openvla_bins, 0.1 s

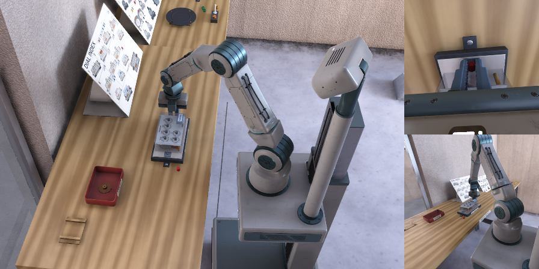R -114 -71 1986, -1 66 75, 100 8 -6, 12. Base. Camera 1489, 2 -66 -75

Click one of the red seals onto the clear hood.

128 128 128 128 128 128 60 128 128 128
